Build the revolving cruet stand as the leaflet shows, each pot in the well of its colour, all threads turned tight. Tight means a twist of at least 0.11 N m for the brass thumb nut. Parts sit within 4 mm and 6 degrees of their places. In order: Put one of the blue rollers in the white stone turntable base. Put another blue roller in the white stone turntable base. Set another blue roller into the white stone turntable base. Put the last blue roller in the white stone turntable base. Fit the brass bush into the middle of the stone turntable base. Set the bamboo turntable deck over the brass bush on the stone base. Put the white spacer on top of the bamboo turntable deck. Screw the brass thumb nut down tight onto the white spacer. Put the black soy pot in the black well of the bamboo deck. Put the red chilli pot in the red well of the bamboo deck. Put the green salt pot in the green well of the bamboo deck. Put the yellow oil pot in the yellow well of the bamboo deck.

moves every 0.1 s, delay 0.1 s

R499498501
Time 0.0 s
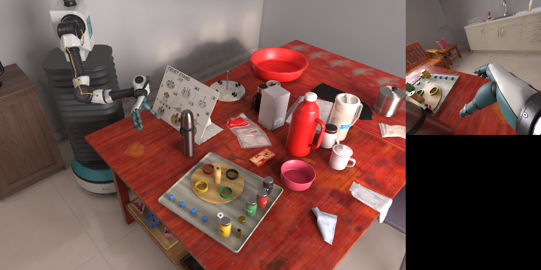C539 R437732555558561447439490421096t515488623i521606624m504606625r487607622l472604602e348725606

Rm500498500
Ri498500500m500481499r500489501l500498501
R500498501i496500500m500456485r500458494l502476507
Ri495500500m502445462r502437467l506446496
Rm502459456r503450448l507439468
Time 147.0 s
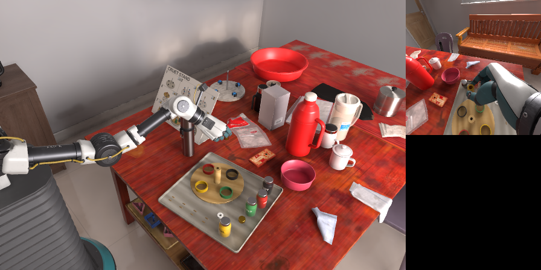C539 R523697493546577545570500428005t516532624i516560625m507545563r490543556l478542551e413689461

B525572477
B525573477
B526574477
B525573478
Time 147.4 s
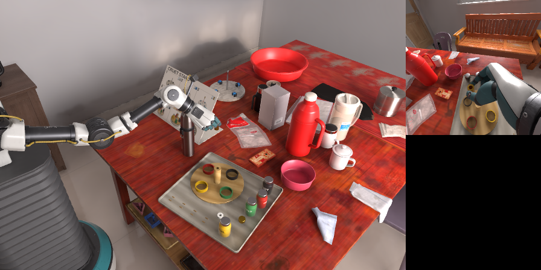C539 R514697509549577542565500424005t516532624i516560625m507545563r490543556l478542551e402689484

B526574477
B525572477
B525572477
B524570478
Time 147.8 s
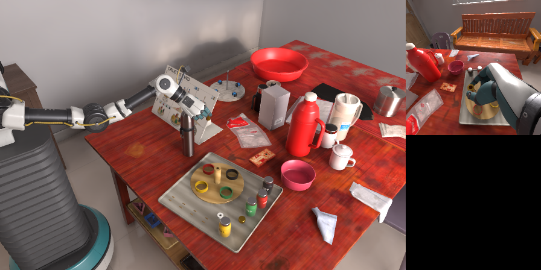C539 R506697525551577538560500420005t516532624i516560625m507545563r490543556l478542551e392689508

B524569479
B523566480
B521563481
B520560481
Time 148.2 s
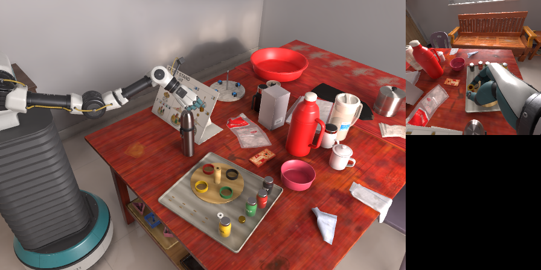C539 R499697541554577535555500416005t516532624i516560625m507545563r490543556l478542551e385689531

B519555483
B518552484
B516547485
B514544486
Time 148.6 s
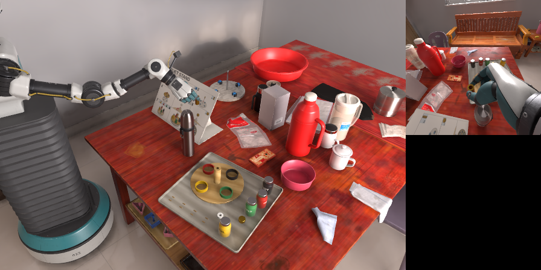C539 R494697555555577532550500414005t516532624i516560625m507545563r490543556l478542551e379689550

B513539488
B511534490
B510528491
B508523493
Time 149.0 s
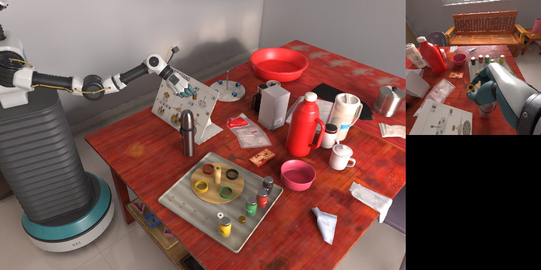C539 R491697564556577530547500412005t516532624i516560625m507545563r490543556l478542551e376689564

B506518494
B504512496
B502507498
hold
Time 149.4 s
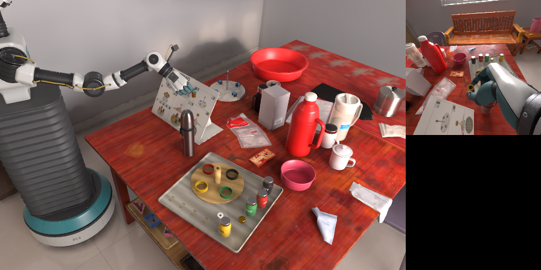C539 R490697569557577529545500411005t516532624i516560625m507545563r490543556l478542551e375689570

B501501500
B502501500
B504502500
B505503500
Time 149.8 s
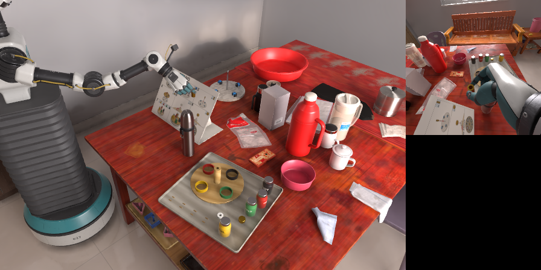C539 R490697569557577529545501411005t516532624i516560625m507545563r490543556l478542551e375689571

B506504499
B506505499
B507505500
B508505500
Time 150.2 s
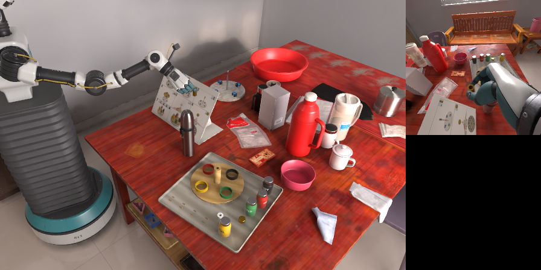C539 R491697572557577529545500411005t516532624i516560625m507545563r490543556l478542551e376689574

B509506499
B509506499
B509506500
B509506500
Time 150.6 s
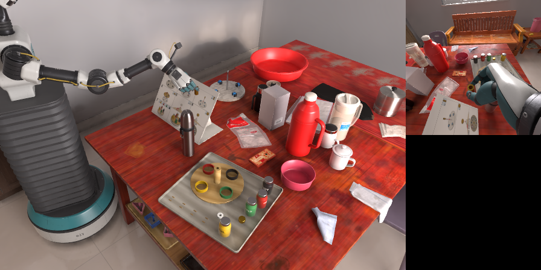C539 R493697575557577529545500411005t516532624i516560625m507545563r490543556l478542551e379689577

B509506500
B509506499
B508505499
B507505499
